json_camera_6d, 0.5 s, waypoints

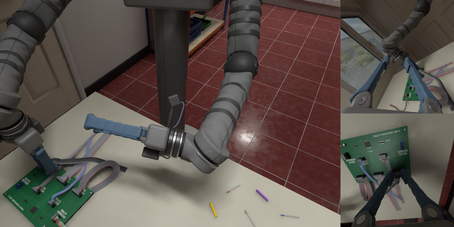R -346 145 649, 5 69 73, -83 -38 42, 21. L -163 25 516, -97 -22 4, -1 21 98, 44. Camera 593, -1 -70 -71
{"right": {"position": [-0.346, 0.145, 0.649], "rotation": [-0.562, 0.621, -0.546, -0.825, -0.378, 0.419], "gripper": 0.021}, "left": {"position": [-0.163, 0.025, 0.516], "rotation": [0.226, -0.953, 0.203, -0.007, 0.207, 0.978], "gripper": 0.044}}

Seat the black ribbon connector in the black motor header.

{"right": {"position": [-0.347, 0.153, 0.662], "rotation": [-0.561, 0.624, -0.544, -0.826, -0.380, 0.417], "gripper": 0.000}, "left": {"position": [-0.163, 0.025, 0.516], "rotation": [0.226, -0.953, 0.202, -0.006, 0.206, 0.978], "gripper": 0.044}}
